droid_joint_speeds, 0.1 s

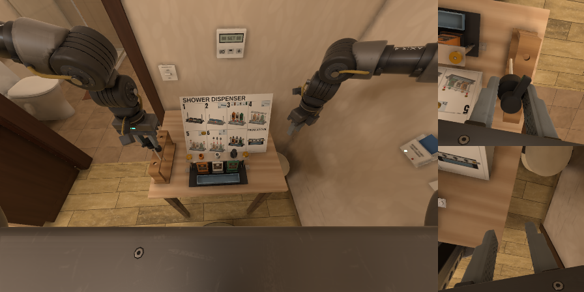R joints 106 39 -118 102 -70 9 123, 523 -312 1012, 0 0 -100, 48 -88 0, 34. L joints 118 35 -118 130 -67 10 0, 418 239 1070, 0 0 -100, 3 100 0, 29. Torso joints 812. Base. Head 0 56. Camera 120 2 1496, 56 0 -83, 0 -100 0

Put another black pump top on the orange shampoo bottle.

[0.01, -0.02, 0.01, 0.05, -0.01, -0.02, 0.07, 0.69, -0.05, -0.59, 0.17, -0.26, 0.11, 0.09, 0.91, 1.00, 0.003, 0.000, 0.000, 0.00, 0.00, 0.00]
